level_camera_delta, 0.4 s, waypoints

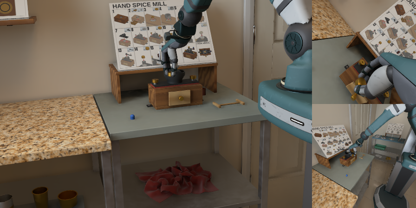R 40 282 1380, -1 100 0, -47 -1 88, 18, tips 15 29 124, 21 62 125, 4 62 125. Base. Camera 1273, -1 28 96, 100 5 0

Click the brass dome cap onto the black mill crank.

R512443578500508499484t501515496i500492497m500496499
